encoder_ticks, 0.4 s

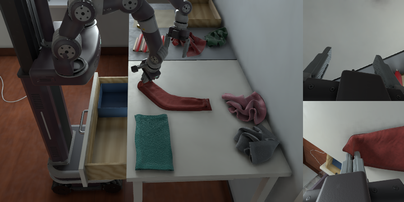R joints -8 29 39 93 43 38 -63, 362 -53 175, -24 38 -89, 48 -75 -45, 6. L joints -5 49 10 74 20 56 -132, 521 89 237, -15 -27 -95, -83 56 -3, 94. Torso joints 675. Base. Camera 320 -1126 1015, 5 74 -67, 100 -5 2
1956,2379,2494,3109,2532,2478,1333,6,1995,2602,2167,2894,2272,2680,542,94,675,0,0,2048

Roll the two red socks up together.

2037,2466,2476,3028,2546,2626,1259,7,1995,2602,2167,2894,2272,2680,542,94,675,0,0,2048
